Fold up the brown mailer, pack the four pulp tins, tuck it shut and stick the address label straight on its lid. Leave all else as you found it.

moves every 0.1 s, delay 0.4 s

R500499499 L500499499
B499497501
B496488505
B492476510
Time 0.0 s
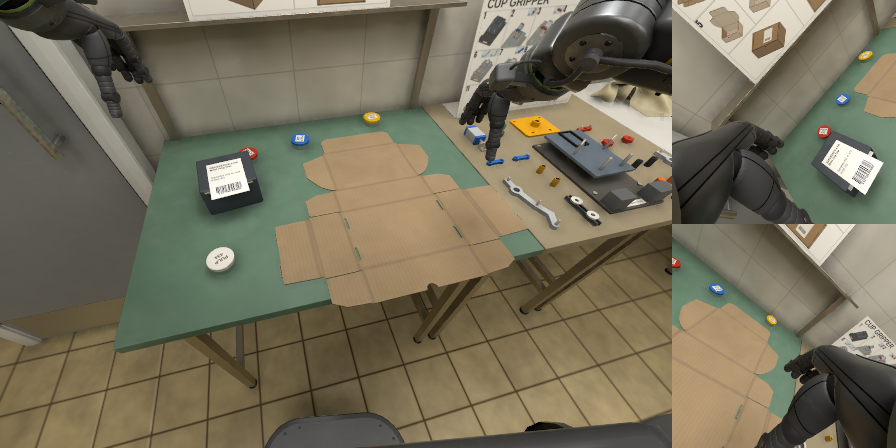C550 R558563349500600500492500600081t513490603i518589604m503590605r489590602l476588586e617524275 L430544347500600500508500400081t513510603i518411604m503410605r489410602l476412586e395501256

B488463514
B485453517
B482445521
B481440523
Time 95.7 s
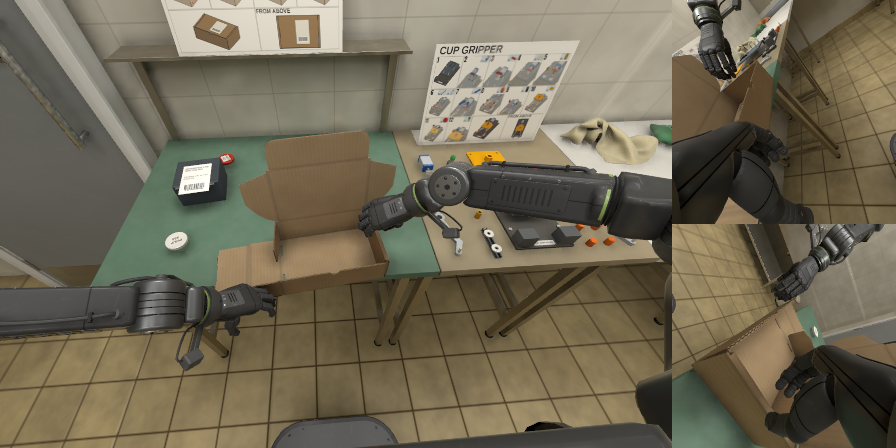C550 R525621347492594534403500476028t512519604i518560605m504559605r489561602l476561592e606556296 L460638301500600500417500444061t513497604i518424605m503424605r490423602l477422591e380557265

hold
hold
hold
R501499498 L500500498
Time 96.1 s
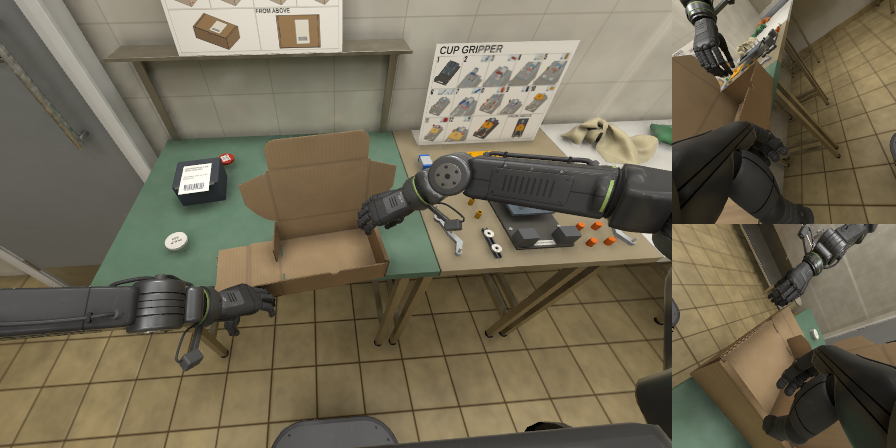C550 R525619346493595530403500476031t512517604i517561605m503561605r489561602l477563592e605555297 L460638301500600500417500444061t513497604i518424605m503424605r490423602l477422591e380557265

R502499497 L500500497
hold
L500499498
hold
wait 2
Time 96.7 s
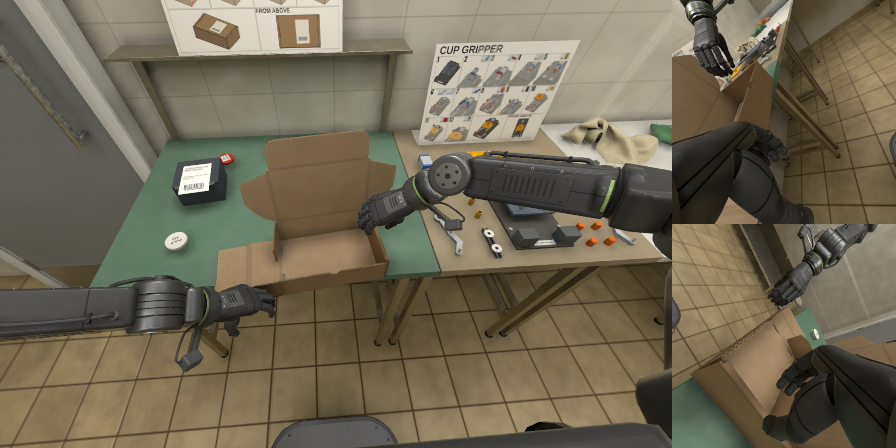C550 R525619346493595530403500476031t512517604i517561605m503561605r489561602l477563592e605555296 L460638301500600500417500444061t513497604i518424605m503424605r490423602l477422591e380557265

R494499498497501500500t500498500i500503500m500503500r500503500l500503500
R488499498493502499500t500497500
R482500498490503498500t500495500i500506500m500505500r500505500l500505500
R479500498489504498500t501498500i500502500m500502500r500502500l500502500 L500500499
R479500498488504498500t501495500i500505500m500505500r500505500l500505500
R479500498488504498500t500498500i500502500m500502500r500502500l500502500
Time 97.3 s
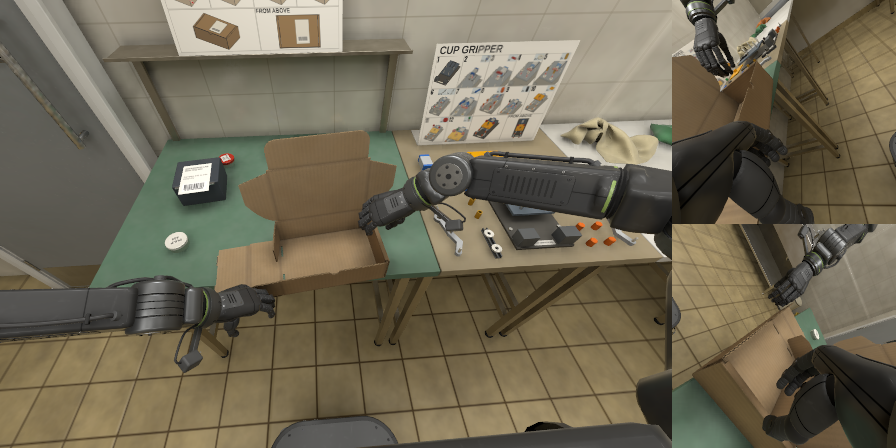C550 R525619345493595530403500476032t512517604i517561605m503562605r489562602l477564592e605555296 L460638301500600500417500444061t513497604i518424605m503424605r490423602l477422591e380557264

R480500498488504498500t500493500i500506500m500506500r500506500l500505500
R480500498489504498500t500498500i500502500m500502500r500502500l500501500
R480502498490504498500t500493500i500507500m500507500r500507500l500506500e477499514
R480504499491504498500t500498500i500502500m500502500r500502500l500502500
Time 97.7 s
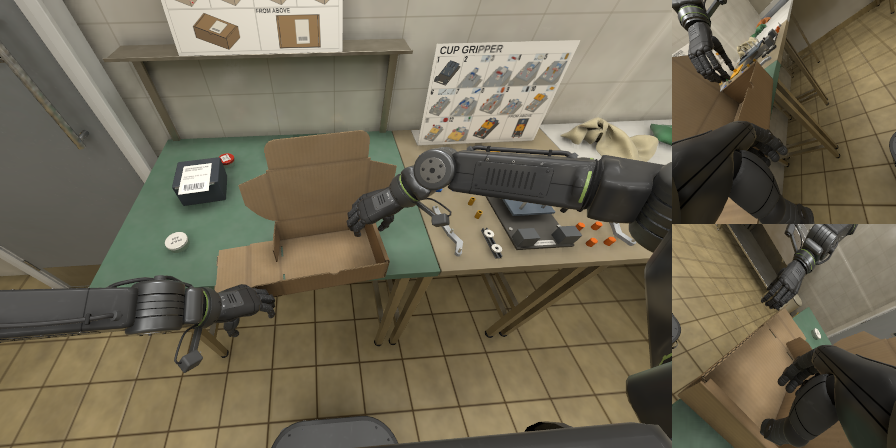C550 R519619345496598519402500480040t513513604i517566605m503566605r489566602l477568592e600555301 L460638300500600500417500444061t513497604i518424605m503424605r490423602l477422591e380557264

R483511501493503499500t500493500i500507500m500507500r500507500l500506499
R486517503496503499500t500498500i500502500m500502500r500502500l500502500
R489523504499503500500t500493500i500507500m500507500r500507500l500506498
R490527505500503500500t500497500i500502500m500502500r500502500l500502499
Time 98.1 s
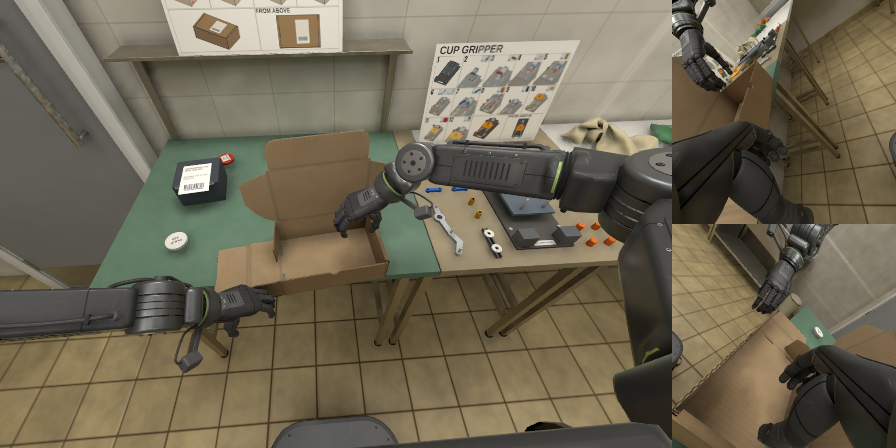C550 R512620344499600505401500485052t513507604i517572605m503572605r489572603l476574592e591555306 L460638300500600500417500444061t513497604i518424605m503424605r490423602l477422591e380557264

R493537504t500496500i500504500m500504500r500504499l500503499
R495547502t500498500e484527502
R498548500e485528501
R499542499e487524500
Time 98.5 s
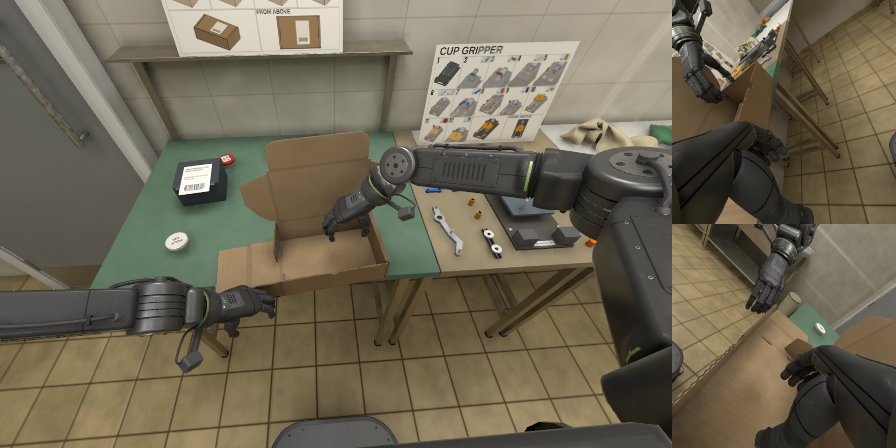C550 R508624345500600500401500487060t512503604i517576606m503576605r489576603l476578591e587557308 L460639300500600500417500444061t513497604i518424605m503424605r490423602l477422591e380558264

R500527499
hold
hold
hold
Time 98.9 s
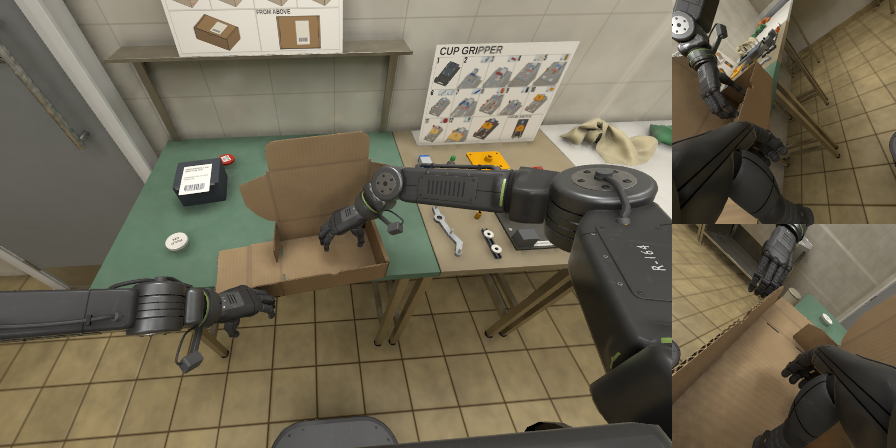C550 R506637346500600499401500489068t512499604i517580606m503580605r489580602l476581590e582565309 L460639300500600500417500444061t513497604i518424605m503424605r490423602l477422591e380558264

hold
Rt501501500 L492504509500504500500e500498500
L484507518500507500500e500493502
Ri501500500m500502502 L480506530500509500500e503490508
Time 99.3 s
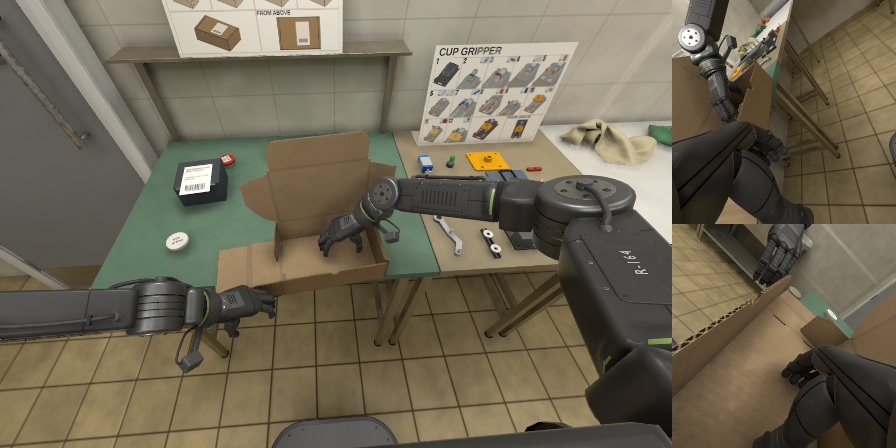C550 R505642347499600500401499489069t512498604i517580606m503579604r489580602l476581590e581568310 L460639301500600500417500444061t513497604i518424605m503424605r490423602l477422591e380558265

L484501539500509500500e508488517
Rm500503502 L493495546500510500500e513489525
Rt501502501 L503491548500512501500l498499500e516495528
Ri500500499 L513490544500516503500l499499500e521502532
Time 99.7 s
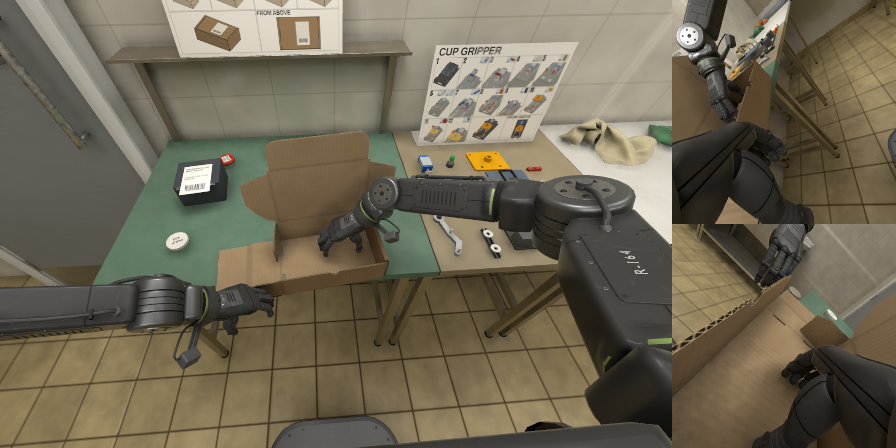C550 R505642347499600500401499489069t512498604i517580606m504579604r489580602l476581590e581568310 L458640303500600500415500447061t513497604i518424605m503424605r490423602l477422591e380557266

Rm499504502 L522490537499519505500e525504535
L532493527498521506500
Rt501503500i500501500m499505502 L539497517498521506500
L543500505499520504500
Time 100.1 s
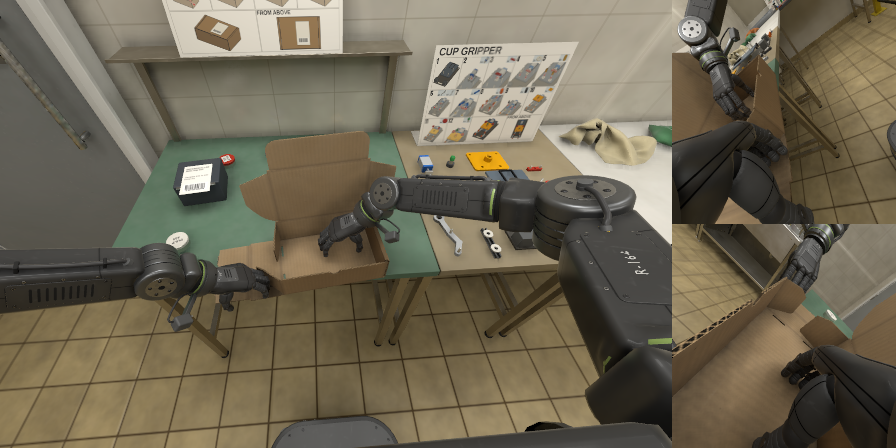C550 R505642347499600500401499489069t512498604i518580606m504578605r489580602l476581590e581568310 L454640316500600499410499456061t513497604i518424605m503424605r490423602l477422591e383554272

Rm499505502 L542500495500517502500
L530485490501508498500
Rm498505502 L517468490501498496500e495482497
Rt501502501 L505453492501491493500e484476486
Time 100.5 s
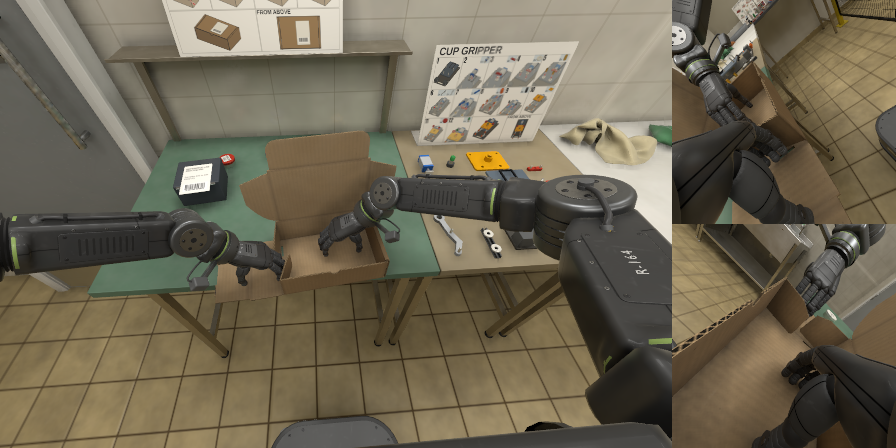C550 R505642347499600501401499489068t512498605i518580605m504578605r489580602l476581590e581568310 L462637325494600499403493476061t513498604i518424605m504424605r490423602l477422591e392555283

L500449493501489493500e482474482
L499461495500491494500
hold
Rm499506501 L500491499
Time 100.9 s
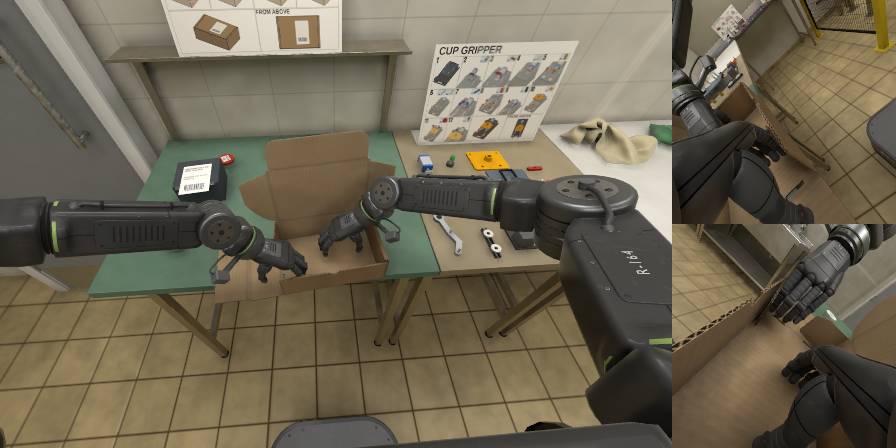C550 R505642347499600500401499489068t513499604i518580605m504579605r489580602l476581590e581568310 L472634324493600500401493488061t513498604i517424606m503424605r490423602l477422591e396554288

hold
hold
hold
hold
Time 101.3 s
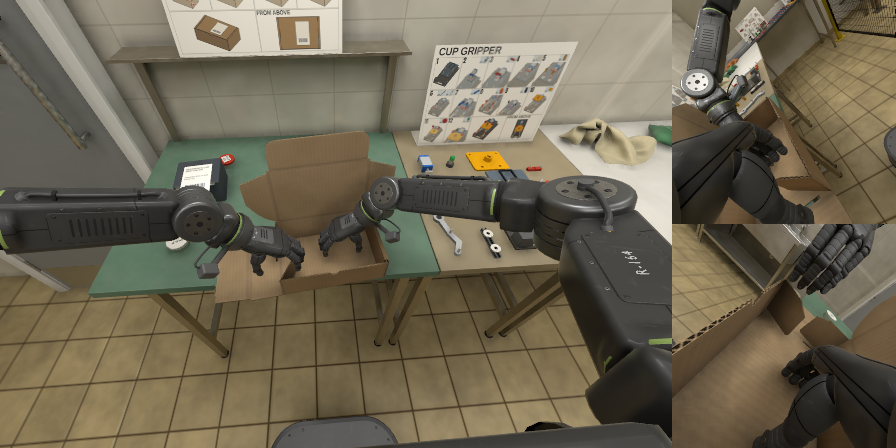C550 R505642347499600501401499489068t512499605i518580605m503579605r489580602l476581590e581568310 L473621322500600500402500478062t513498604i518424605m503424605r490423602l477422591e392548284

hold
Rt502501500 L500501502
Rm498506501
hold
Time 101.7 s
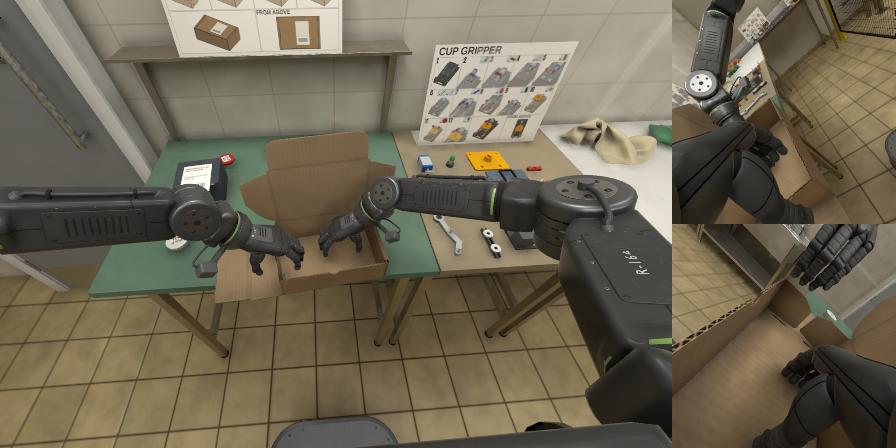C550 R505642347499600500401499489068t512499605i518580605m503579605r489580602l476581590e581568310 L473620322500600500403500478062t513498604i518424605m503424605r490423602l477422591e391548283

Rt502501500m498507501 L500500501
hold
hold
Rt502501500 L487499498502495495500
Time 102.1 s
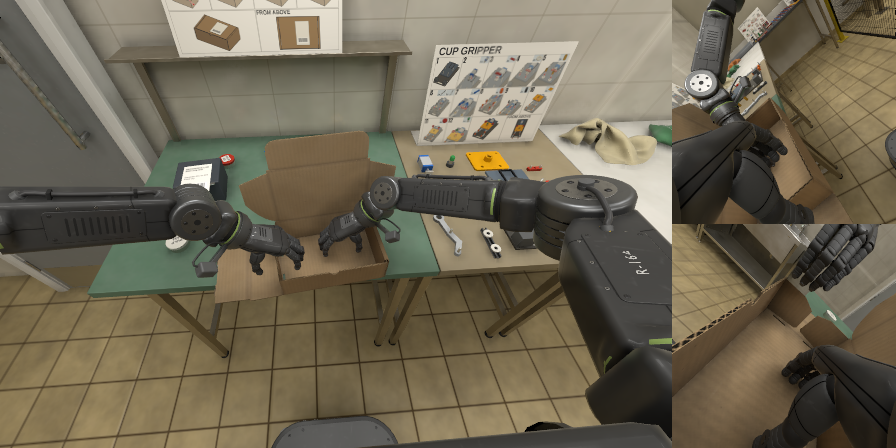C550 R505642347499600501401499489068t512499605i518580605m503579605r489580602l476581590e581568310 L473620322500600500403500478062t513498604i518424605m503424605r490423602l477422591e391548283

L474498495504490490500
L463497492506486486500
L459497491506485484500
L460499490506485483500
L462502489506484483500
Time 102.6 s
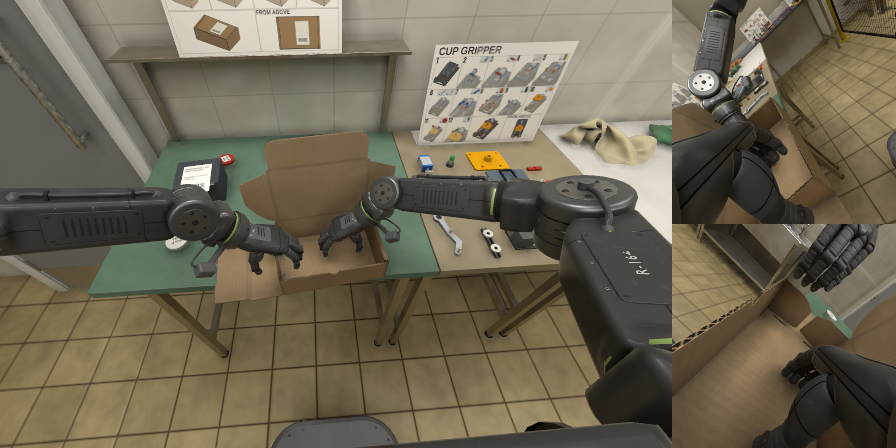C550 R505642347499600500401499489068t512499604i518580605m503580605r489580602l476581590e581568310 L471620322502600501403502475062t513498604i518424605m503424605r490423602l477422591e391548283

L466510485508484484500
L471518481508484485500
L477520482507486488500
L483518485506489491500
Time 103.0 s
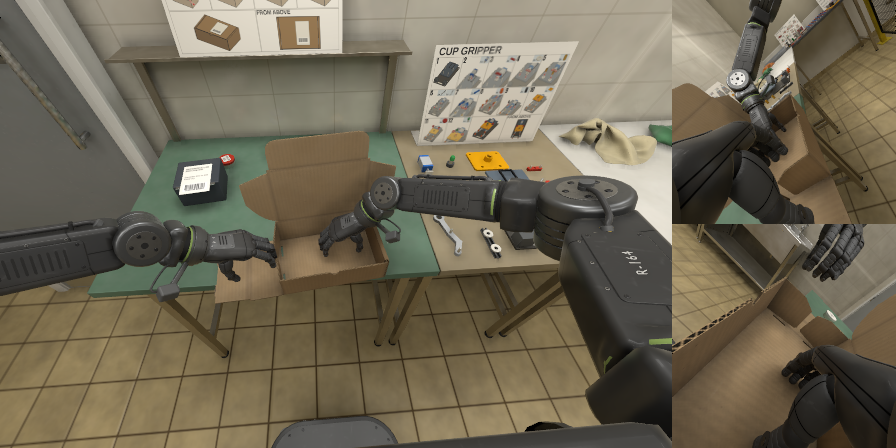C550 R505642347498600501401499489068t512499604i518580605m503580605r489580602l476581590e581568310 L460619320519598509410521461062t513498604i518424605m503424605r490423602l477422591e380552266

L486515488505491494500
L489514489504492495500
Rt503501501m499508501 L490513490504493495500
L493513491504494495500
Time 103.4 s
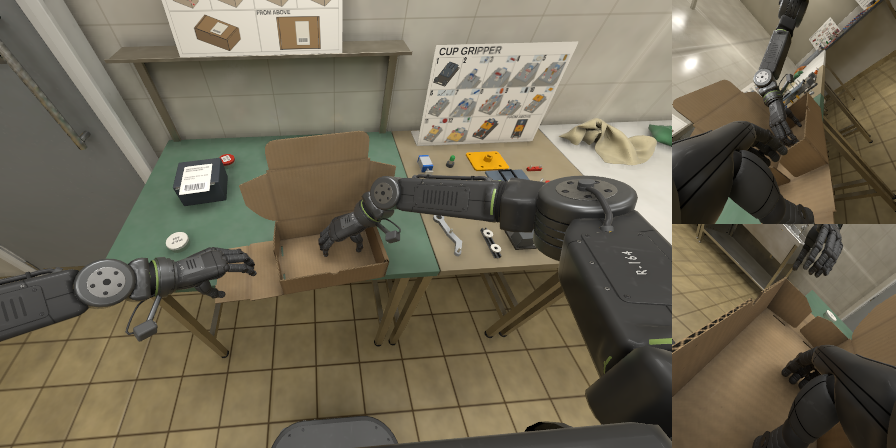C550 R505642347498600501401499489068t512499604i518580605m503580605r489580602l476581590e581568310 L452623315532592521422538450062t513498604i518424605m503424605r490423602l477422591e374558249

L493512491504494496500
L494511492503494496500
L493511492503494496500
Rt502500500 L492511492503494496500
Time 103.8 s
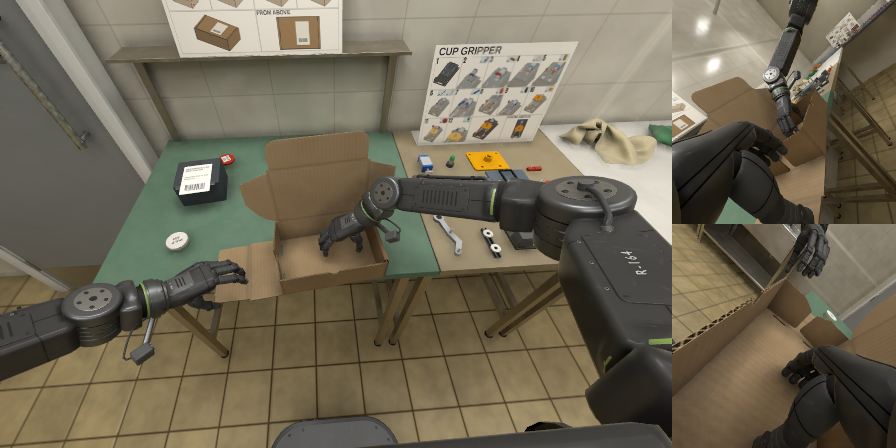C550 R505642347499600500401499489068t512499604i518580605m503579605r489580602l476581590e581568310 L448627312536589528430545446062t513498604i518424605m503424605r490423602l477422591e373563240

L492511491503494496500
Rm498509501 L493519485505491495500
L495528478507486494500e533551435
L495538471508481494500e553562416
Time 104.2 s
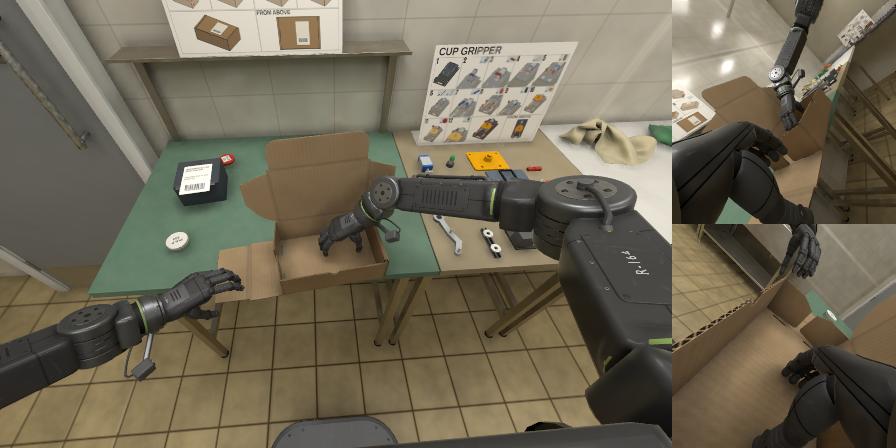C550 R505642347499600501401499489068t513499605i518580605m504579605r489580602l476581590e581568310 L446631309538586534435551443062t513498604i518424605m503424605r490423602l477422591e374569232

Rm498509500 L494543467508479494500e573564411
L495552475507478495500e587564426
Rt503500500 L498560487506479496500e594562450
L501556504504482498500e581554479
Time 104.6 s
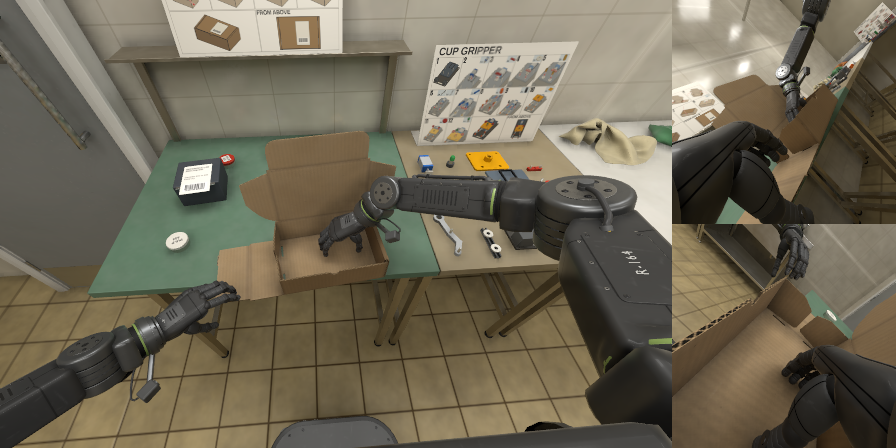C550 R505642347499600500401499489068t513499605i518580605m504579605r489580602l476581590e581568310 L445636305540581542445558440062t513498604i518424605m503424605r490423602l477422591e379579220

L502544517502486499500
Rm499509501 L502526528501489499500
Rm499509501 L500512535500492500500
L499504529
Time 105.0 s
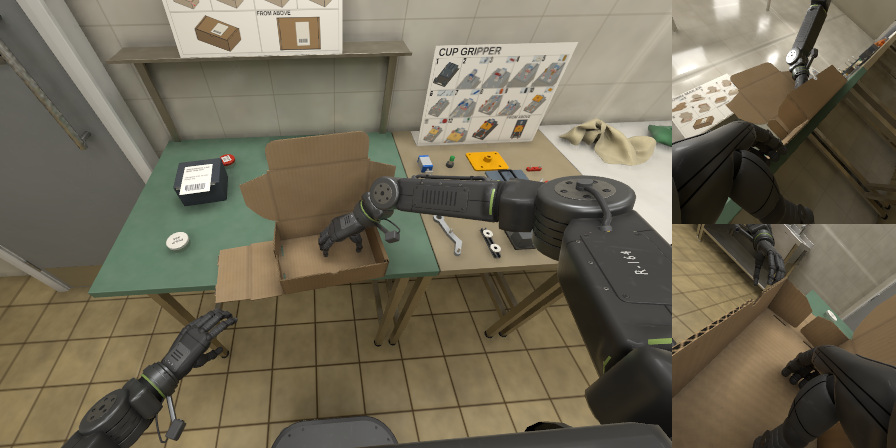C550 R505642347499600501401499489068t512499605i518580605m503580605r489580602l476581590e581568311 L442655299531575559464566434062t513498604i518424605m503424605r490423602l477422591e410605194

L498500519499497500500
hold
hold
Rt504499500
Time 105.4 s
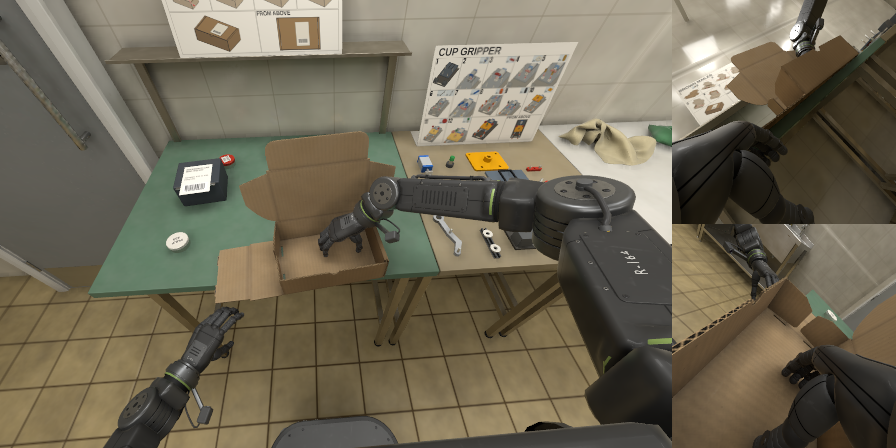C550 R505642347499600501401499489068t512499604i518580605m503580605r489580602l476581590e580568310 L443661307526574562471567432062t513498604i518424605m503424605r490423602l477422591e418612198

hold
L500499500
L496485500499503501500
L491466501496507502500
Rm499510501 L490452505494512503500
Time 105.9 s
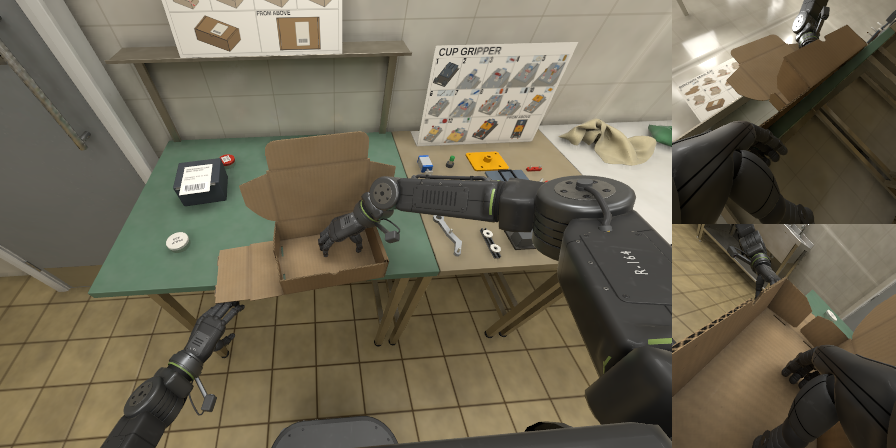C550 R505642347499600501401499489068t512499604i518580605m503580605r489580602l476581590e581568310 L442661310525574562472567431062t513498604i518424605m503424605r490423602l477422591e418613201

L492448511493517504500
L497451515493521504500
L500455518493523504500e436442556
L503461519493524505500
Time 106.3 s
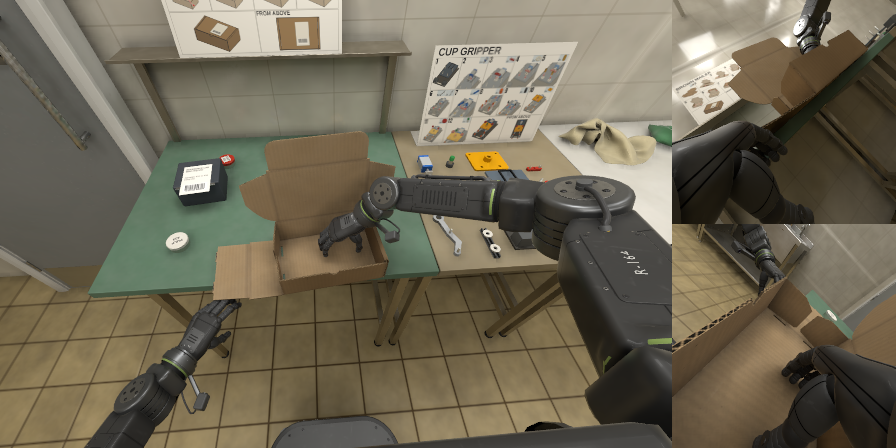C550 R505642347499600501401499489068t512499604i518580605m503580605r489580602l476581590e580568310 L440655310526576560469565431061t513498604i518424605m503424605r490423602l477422591e412611201

L505465520494524505500
L506468520495523505500
L507469521495523505500
L511470522496523505500m500499500
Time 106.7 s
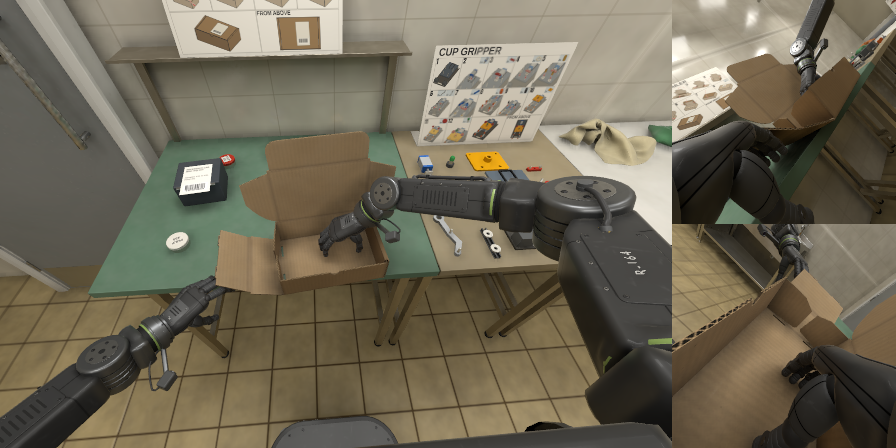C550 R505642347499600501401499489069t513499604i518580605m504579605r489580602l476581590e581569310 L440640314535581547451558435061t513498604i518424605m503424605r490423602l477422591e388593214

L515472524496524506500
L520473526497524506500m500498500
Rm498511501 L523473527497524506500
L529475526497522507500
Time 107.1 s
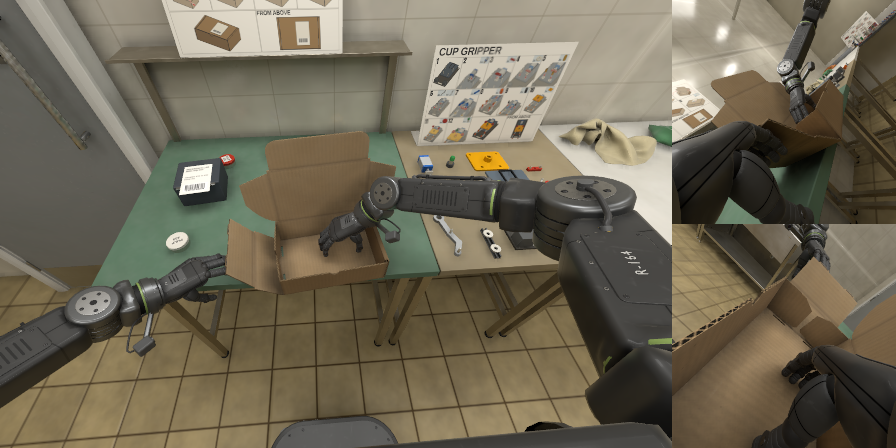C550 R505642347499600501401499489069t513499604i518580605m504579605r489580602l476581590e581568310 L443630319540585533433552447061t513498604i518424605m503424605r490423602l477422591e378580231

L535478524496519509500
Rt503499500 L541482522496516511500
L545484520496514513500e525501555
L536488515498510510500
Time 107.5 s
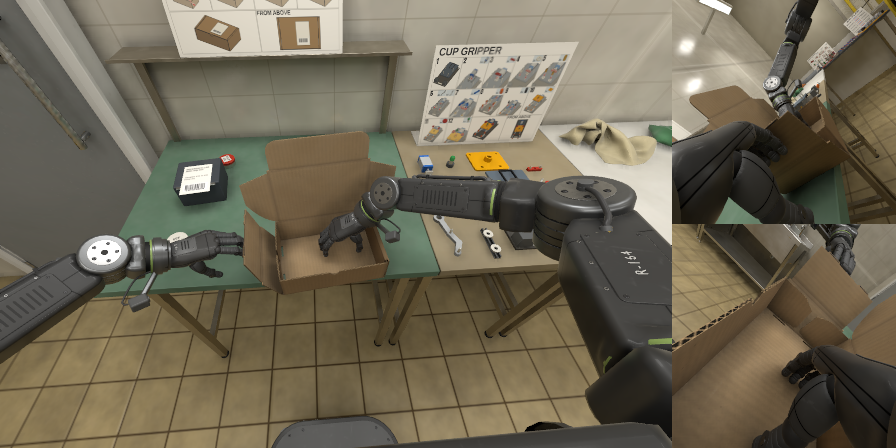C550 R505642347499600501401499489069t513499604i518580605m504579605r489580602l476581590e581568310 L450621328542589517417545467061t513498604i518424605m503424605r490423602l477422591e381583249

L523492508499506507500
hold
L503499501
Rm497511500 Lm499498501
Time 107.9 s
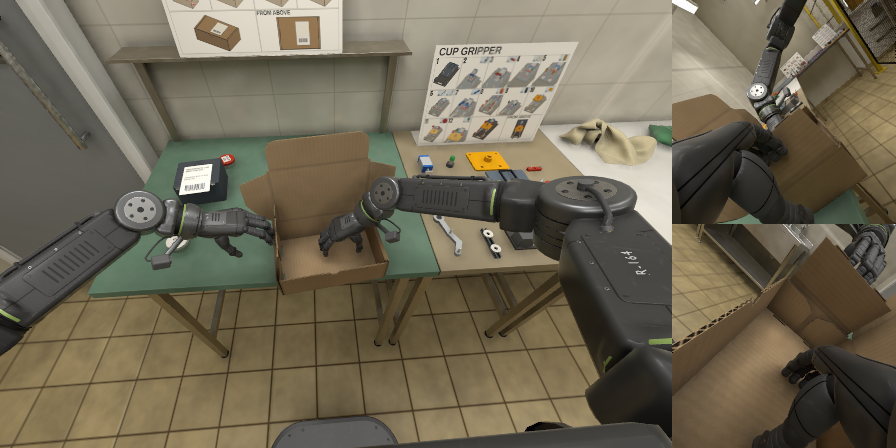C550 R505642347499600501401499489068t513499604i518580605m504580605r489580602l476581590e581568310 L461617333534594507409535479062t513498604i518424605m504424605r490423602l477422591e387585261

Li500498500
L501501501i500497500
L511509502499500504500
L523518505498500510500m500498500
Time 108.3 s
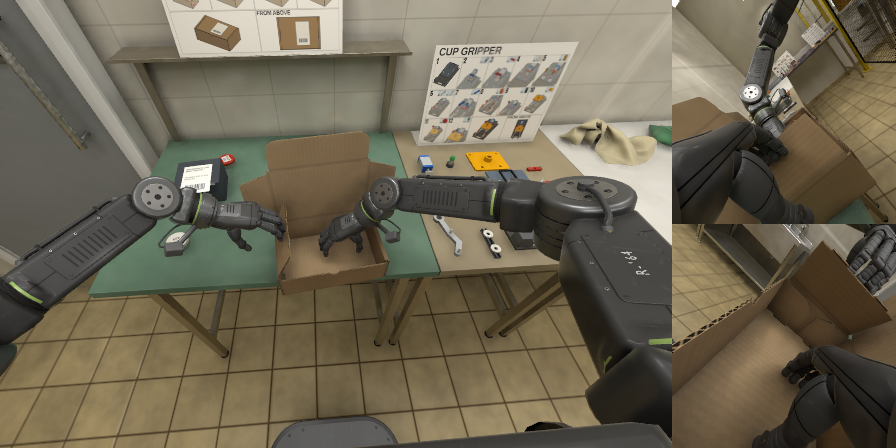C550 R505642347498600501401499489069t513499604i518580605m504580605r489580602l476581590e581568310 L464615335530595506406530482061t513498604i518425606m503424605r490423602l477422591e390584268

L529527506497500516500i500498499
Rm499509501 L527531506496500520500t500498500m501500499r500502500l500502501
L519531504498500518500t500497500i499500500r500503500
L510529503499501515500t500485500i500507501m500503500r500505500l500504501
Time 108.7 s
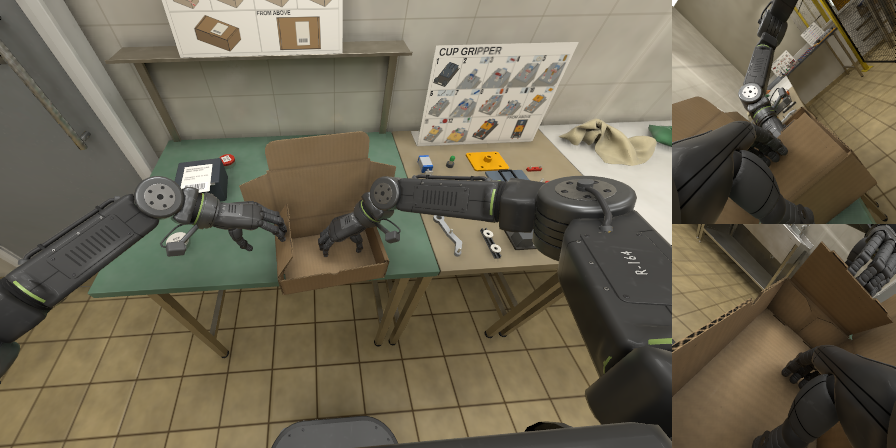C550 R505642347499600501401499489070t513499604i518580605m503581605r489580602l476581590e581568310 L466616335528596506406529482062t513498604i518424606m503423606r490423602l477422591e390584269

Rm499508501 L503524502503500512500t501472497i500515501m500507500l500504501
Rm499507501 L499519502506500511500t503463491i500521498m500511499r500504500l500504500
L498515502509499510500t503469490i500520497m500512499r500505500l500505500
Rm499507501 L500514502510498510500t501481495i499511498m500505499
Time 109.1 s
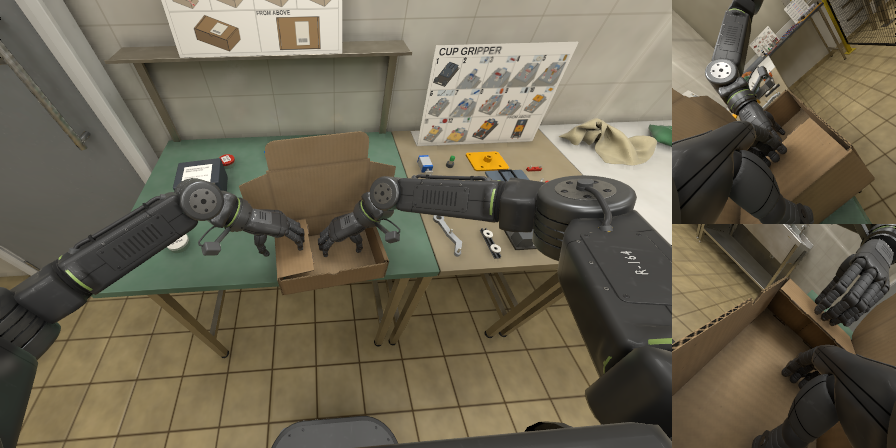C550 R505642347499600501401499489070t513499604i518580605m503582605r489580602l476581590e581568310 L472626336510599502402510481060t513496604i517422605m504424605r490425602l477423591e397586277

Rt502499501m500507501 L501515503511498510500t500486497i500508499m500505500r500508500l500507500
Rt501500501 L502515503511498510500t499494499i500502500m500501500r500506500
L501513503512499509500t500497499i500499500r500501500l500501500
R502509499t500498500i500499501m500507501 L500512502513499508500t499505501i500497501m500500501r500501500l500501500
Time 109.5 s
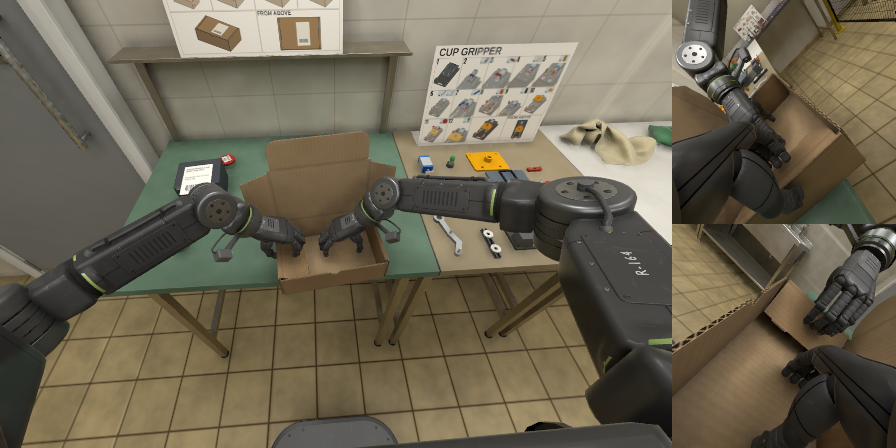C550 R505642347498600501401498489070t514498604i518580605m502581605r489580602l476581590e581569310 L472631337498600508402499481028t514478603i518437605m504436604r490431602l477430592e399586279

Rt499506501i500495501m501500500 L498511502514499507500t499501501i500500501m500499501r500506500l500506500
Rt499515501i499491501m500496500 L497510502514499507500t500492499i500506499m500501500
Rt499526499i499486500m500492499 L496508501514499506500t501487498i500509499m500503500
Rt500532498i499485500m500490500 L496506501514499505500t500493499i500505499m500501500
